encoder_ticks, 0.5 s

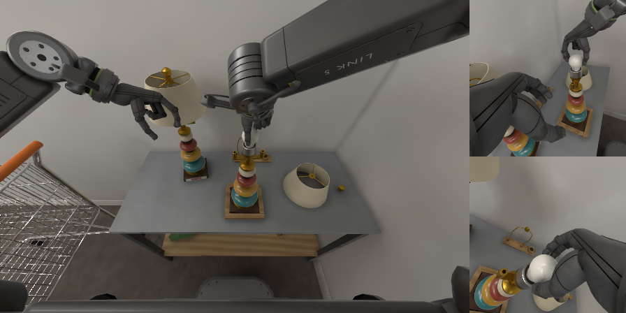R joints 147 15 -126 117 -82 65 -72, 454 -39 386, -1 0 -100, 95 -30 -1, 43, tips 10 10 105, 20 66 105, 5 66 105, -8 34 54, -18 33 49. L joints 88 66 -63 113 118 -71 17, 429 167 425, -32 -36 -88, -75 67 -1, 47, tips 12 -9 105, 20 -69 105, 5 -69 105, -8 -34 55, -18 -32 50. Torso joints 728. Base. Head 0 48. Camera 132 3 657, 67 0 -74, 0 -100 0
3717,2215,618,3382,1111,2787,1224,43,10,10,105,20,66,105,5,66,105,-8,34,54,-18,33,49,3047,2800,1329,3330,3396,1237,2241,47,12,-9,105,20,-69,105,5,-69,105,-8,-34,55,-18,-32,50,728,0,0,2048,2049,2593

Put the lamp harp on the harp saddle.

3600,2459,681,3413,1115,2538,475,45,12,10,105,20,68,105,5,68,105,-8,34,55,-18,33,50,3046,2802,1329,3330,3397,1236,2238,47,12,-9,105,20,-68,105,5,-68,105,-8,-34,55,-18,-32,50,728,0,0,2048,2049,2593
